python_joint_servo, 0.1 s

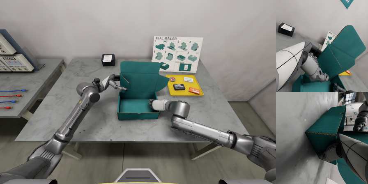R joints 22 46 -59 116 8 -39 -22, 573 -132 31, 72 -10 -69, 7 99 -8, 4, tips 19 52 133, 24 72 133, 7 72 134, -11 73 131. L joints 16 26 -20 115 50 -46 61, 624 79 183, 4 -93 -38, -100 -4 0, 65, tips 11 -7 134, 25 -89 136, 6 -88 135, -12 -89 131. Torso joints 794. Base. Head 0 49. Camera 129 0 670, 66 0 -76, 0 -100 0
right.servo_j([0.381, 0.805, -1.037, 2.032, 0.143, -0.683, -0.379])
right.gripper.move(0.004)
right.move_thumb(0.019, 0.052, 0.133)
right.move_index(0.024, 0.072, 0.133)
right.move_middle(0.007, 0.072, 0.134)
right.move_ring(-0.011, 0.073, 0.131)
left.servo_j([0.271, 0.452, -0.344, 2.013, 0.875, -0.807, 1.060])
left.gripper.move(0.065)
left.move_thumb(0.011, -0.007, 0.134)
left.move_index(0.025, -0.089, 0.136)
left.move_middle(0.006, -0.088, 0.135)
left.move_ring(-0.012, -0.089, 0.131)
torso.move(0.794)
base.move(0.000, 0.000, 0.000)
head.move(0.000, 0.856)

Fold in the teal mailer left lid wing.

right.servo_j([0.358, 0.790, -1.031, 2.006, 0.104, -0.659, -0.387])
right.gripper.move(0.000)
right.move_thumb(0.022, 0.082, 0.117)
right.move_index(0.023, 0.062, 0.131)
right.move_middle(0.006, 0.068, 0.132)
right.move_ring(-0.011, 0.072, 0.131)
left.servo_j([0.273, 0.451, -0.344, 2.010, 0.875, -0.808, 1.061])
left.move_thumb(0.011, -0.007, 0.133)
left.move_middle(0.006, -0.089, 0.136)
head.move(0.002, 0.856)
